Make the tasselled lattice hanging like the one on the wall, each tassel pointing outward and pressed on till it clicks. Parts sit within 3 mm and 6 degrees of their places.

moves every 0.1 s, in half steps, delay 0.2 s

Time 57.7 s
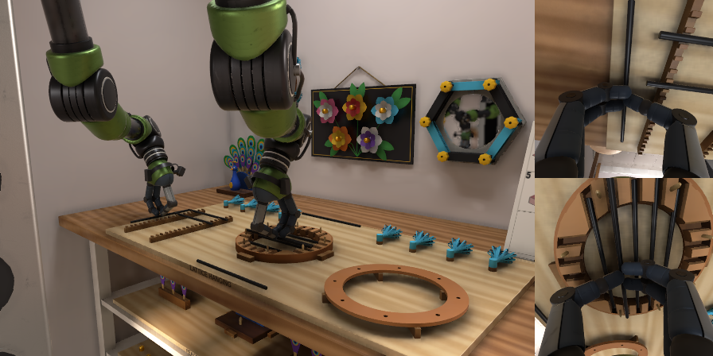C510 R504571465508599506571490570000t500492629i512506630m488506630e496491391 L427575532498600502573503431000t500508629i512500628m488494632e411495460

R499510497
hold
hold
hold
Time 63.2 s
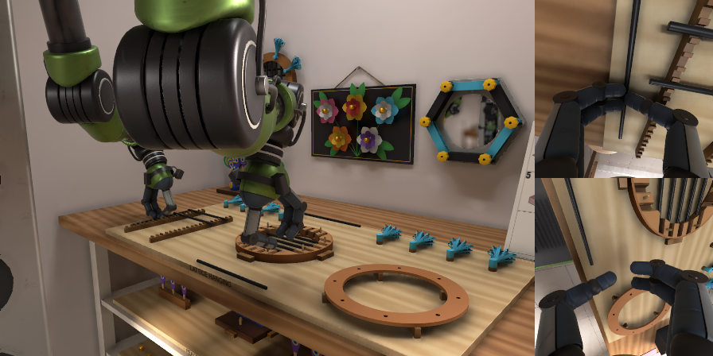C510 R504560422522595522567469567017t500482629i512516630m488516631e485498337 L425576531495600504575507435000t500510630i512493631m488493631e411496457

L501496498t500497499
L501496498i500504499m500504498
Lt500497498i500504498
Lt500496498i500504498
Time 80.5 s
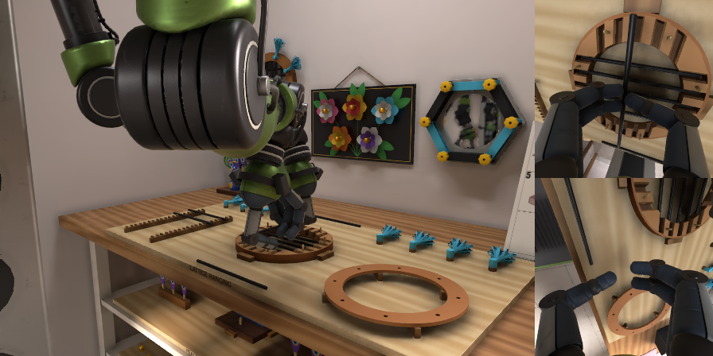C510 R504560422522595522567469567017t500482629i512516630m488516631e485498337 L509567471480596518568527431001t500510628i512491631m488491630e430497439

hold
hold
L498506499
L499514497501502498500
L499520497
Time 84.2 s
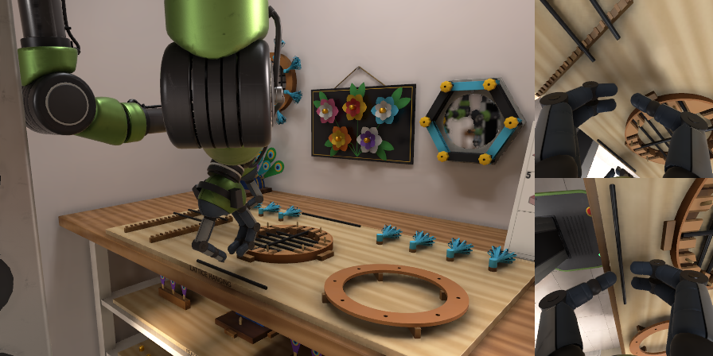C510 R482569430508599507570489571017t500482629i512516630m488516631e489500353 L476565496487599497599513511017t500517630i512484631m488483631e411500431

L392498577508418491500
L412498563508434493500
L439500543506454497500
L462504527505472498500
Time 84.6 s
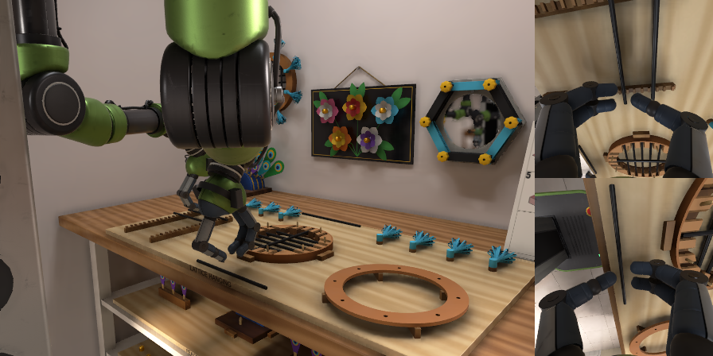C510 R482569430508599507570489571017t500482629i512516630m488516631e489500353 L457566510497600495581505558017t500517630i512484631m488483631e408500425

L480508514
L490510506502494501500
hold
hold
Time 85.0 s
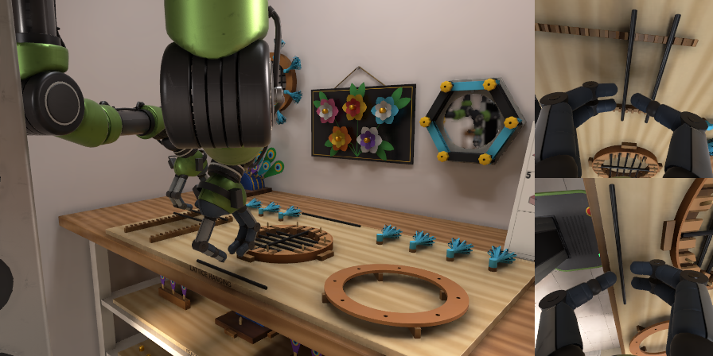C510 R482569430508599507570489571017t500482629i512516630m488516631e489500353 L451566515498600497571503570017t500517630i512484631m488483631e408499424

hold
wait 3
R498510499499500502500 L501510498
R498520499 L500518500
R498530499496502502500 L501526503
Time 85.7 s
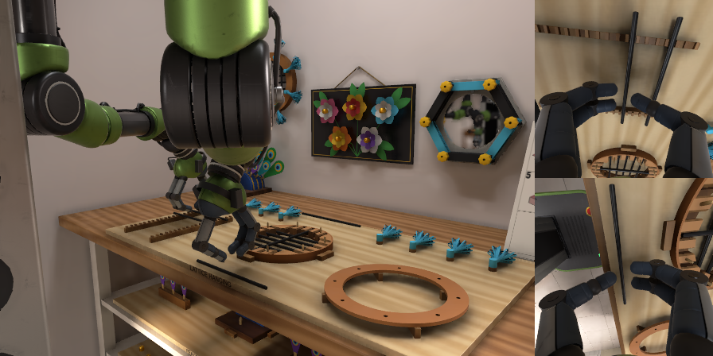C510 R482569430508599507570489571017t500482629i512516630m488516631e489500353 L450567515498600497571503571017t500517630i512484631m488483631e408500424

R499532497496502502500 L501528503502500501500
R498528499498502503500 L500528500
R498524499498500503500 L500524500
R499518497498500503500 L499516497
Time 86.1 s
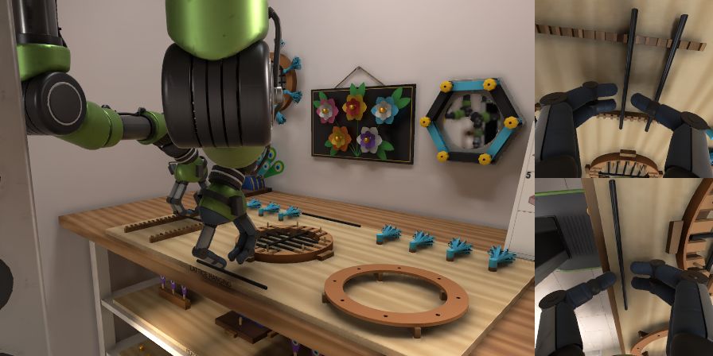C510 R482573430507600506570491571017t500482629i512516630m488516631e489500355 L451571516498600497571503571017t500517630i512484631m488483631e408500425

R501514498 L499510497
L499506497
hold
Rt500500501
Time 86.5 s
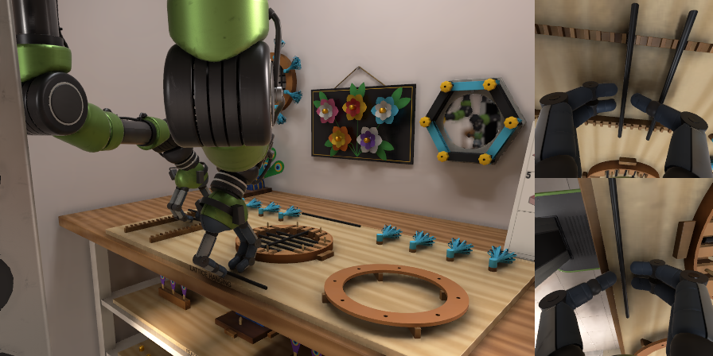C510 R482576430505600504570494571017t500482629i512516630m488516631e489500356 L451574516497600498571503571017t500517630i512484631m488483631e409500426

hold
hold
R500502500t500504501i500495500m500495500 Lt500495500i500505500m500505500
R497502501 L501498498
Ri500495500m500495500 Lt500495500i500505500m500505500
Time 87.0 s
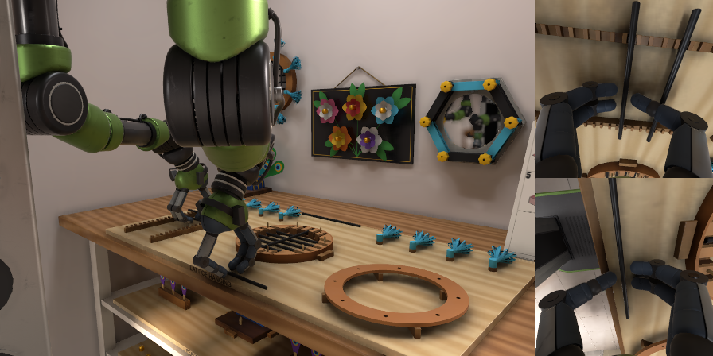C510 R482576430504600504570494571016t500482629i512516630m488516631e489500356 L451575516497600498571503571016t500517630i512484631m488484631e409500426

Rt500504500i500495500m500495500 Lt500495500i500505500m500505500
Rt500504501i500495500m500495500 Lt500495500i500505500m500505500
Rt500504501i500495500m500495500 Lt500495500i500505500m500505500
R500500500t500504501i500495500m500495500 Lt500499499i500501499m500501499
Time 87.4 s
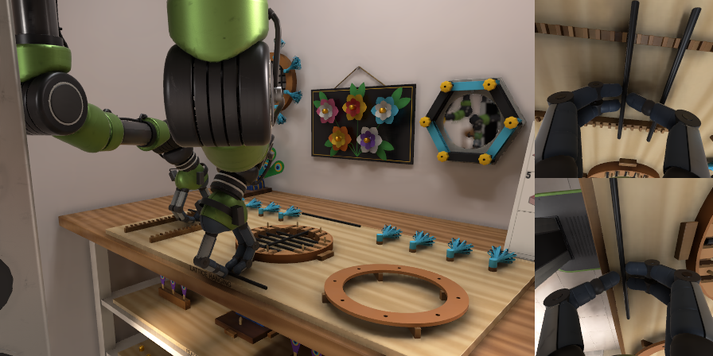C510 R481576430504600504570494571006t500487629i512510631m488510631e489500357 L451575516497600498571503571004t500511630i512490631m488490631e409500426

Rt500505500 Lt500496496i500503497m500502497
R501500498t500501500i500499500m500499500 Lt500494494i500504496m500504496
R501500498t500503497i500498498m500498498 Lt500494496
L499496497i500505498m500505498
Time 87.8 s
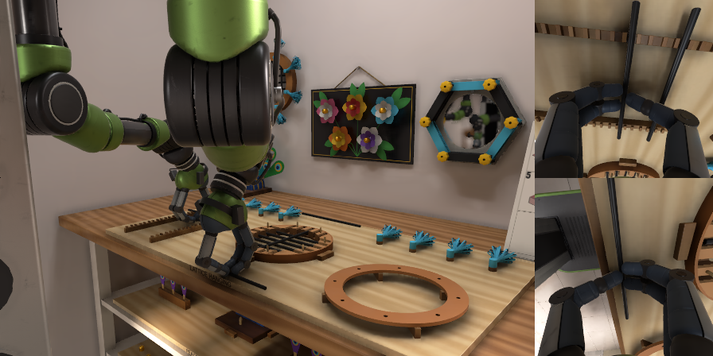C510 R481576431504600504570494571000t500490630i512506631m488506631e489500357 L451575516497600498571503571002t500510629i512491631m488490630e409500426

R499498497t500504498i500496498m500496498
L499494497
L499492497
R501496498 L499488497
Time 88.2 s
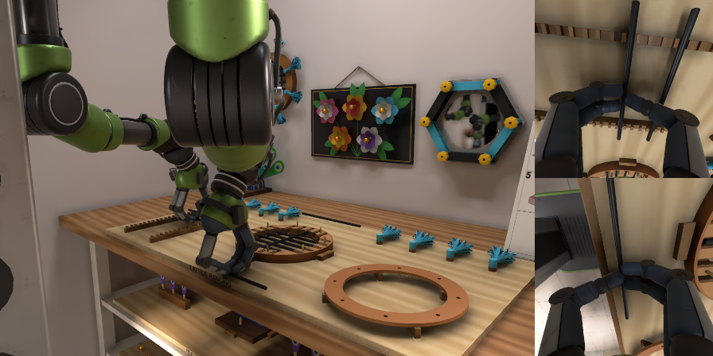C510 R481576431504600504570494571000t500491628i512506631m488506631e489500357 L451575516497600498571503571002t500509629i512491631m488491630e409500426

Rt500504498i500495497m500495497 L499484497
L501480498
Rt500506497i500494497m500494497 L500478500
R498496499
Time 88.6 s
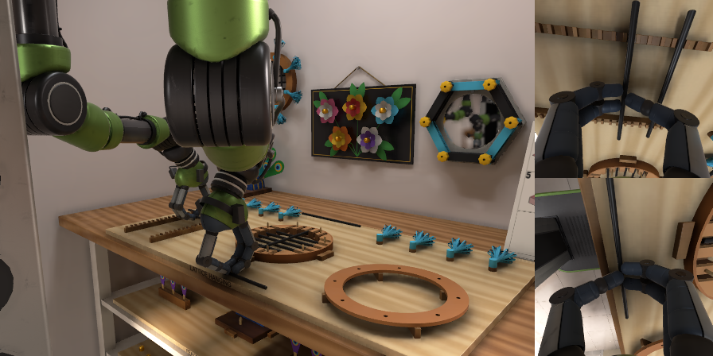C510 R482576430505600504570494571000t500491629i512505631m488505631e489500356 L451573516497600498571503571002t500509629i512491631m488491630e408500425

L499490497
R498492499t500507496i500493496m500493496
R499488497t500508495i500493495m500493495
R499482497
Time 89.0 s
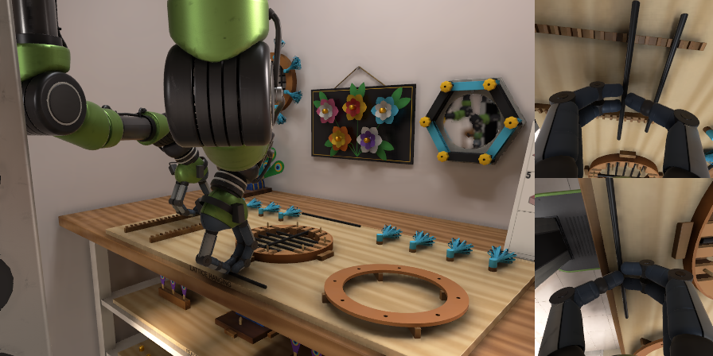C510 R481575431505600504570494571000t500491629i512505631m488505631e489500356 L451571516497600498570503571002t500509629i512491631m488491630e408500425

R499480497t500509495i500492495m500492495
R501484498
Rt500510494i500491494m500491494
hold
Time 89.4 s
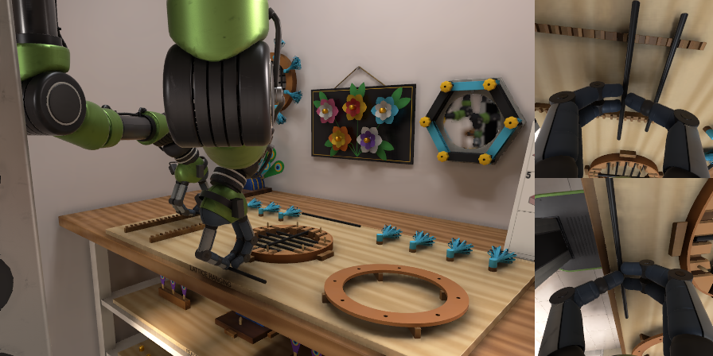C510 R481573430505600504570494571000t500491629i512505631m488505631e489500356 L451570516497600498571503571002t500509629i512491631m488491630e408500425

Rt500511493
Ri500490493m500490493
Rt500512492
L498496499
Rt500513491i500489492m500489492 L498488499
L503480495500504500500
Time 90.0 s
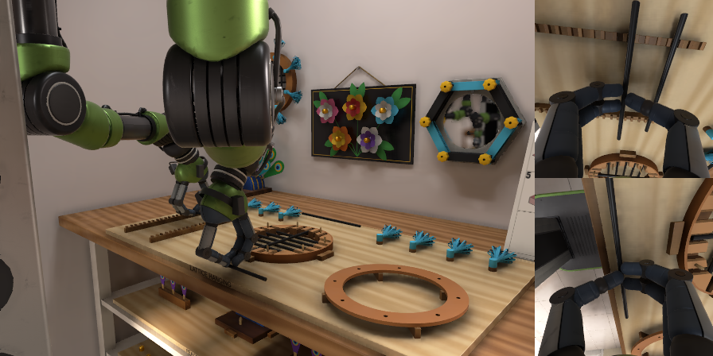C510 R482572431505600504570494571000t500491629i512505631m488505631e489500356 L451570516497600498571503571002t500509629i512491631m488491630e408500425

L512472486500512500500
Rt500514490i500488491m500488491 L528474475500524500500
L544480463500540500500
Rt500515489i500487491m500487491 L562488448499558502500
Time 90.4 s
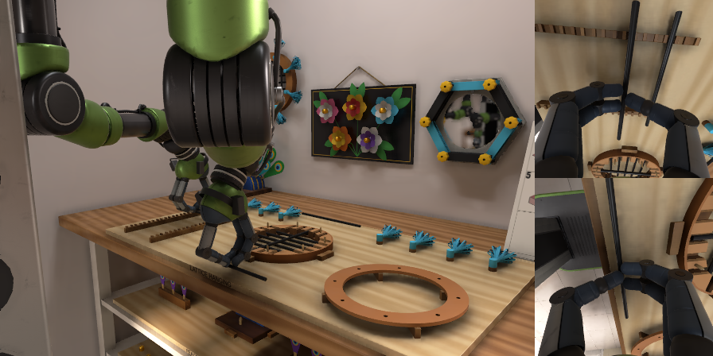C510 R482572431505600504570494571000t500491629i512505631m488505631e489500356 L452567515497600498573503568002t500509629i512491631m488491630e408500425

L578494432499574502500
L591498421499586502500
L598498416499594502500
L602498413499598502500
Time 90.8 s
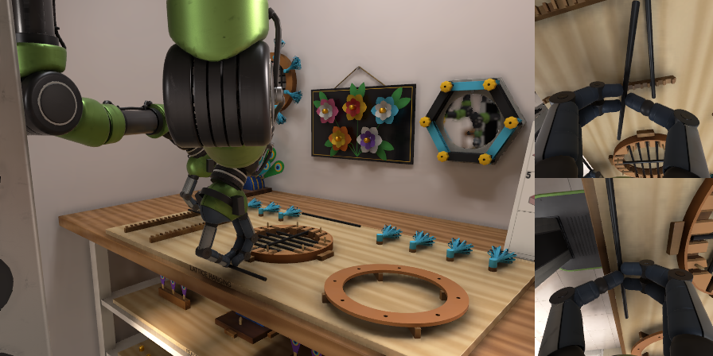C510 R482572431505600504570494571000t500491629i512505631m488505631e489500356 L462566506495600499591504542002t500509629i512491631m488491630e407499424

L603498411499600502500
L602500409499598502500
L601500410499596502500
L594498415499590502500
